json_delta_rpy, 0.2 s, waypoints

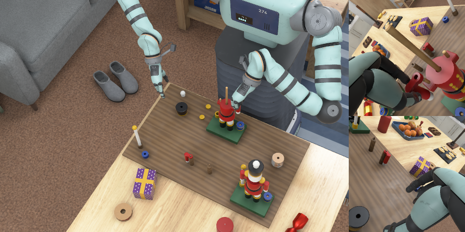R 396 -242 181, -9 24 -97, 94 34 0, 43, tips 12 1 104, 12 77 105, 5 36 62. L 368 59 229, 0 0 -100, -98 21 0, 5, tips 13 -26 104, 13 -50 105, 6 -37 53. Base. Camera 1242 452 1755, -41 -32 -85, -50 86 -9

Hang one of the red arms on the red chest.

{"right": {"position": {"x": -0.3, "y": -0.2, "z": 0.0}, "thumb": {"thumb_x": 0.0, "thumb_y": 0.1, "thumb_z": 0.0}, "index": {"index_x": 0.0, "index_y": 0.2, "index_z": 0.0}, "middle": {"middle_x": 0.0, "middle_y": 0.2, "middle_z": -0.2}}, "left": {"position": {"x": 0.7, "y": -1.3, "z": -1.4}, "rotation": {"roll": 0.3, "pitch": -0.2, "yaw": -0.3}, "grip": 0.00, "thumb": {"thumb_x": 0.9, "thumb_y": -11.7, "thumb_z": -3.7}, "index": {"index_x": 1.8, "index_y": 11.7, "index_z": -4.0}, "middle": {"middle_x": 0.0, "middle_y": 0.0, "middle_z": -0.1}}, "base": {"forward": 0.1, "left": 0.2, "turn_left": 0.0}}
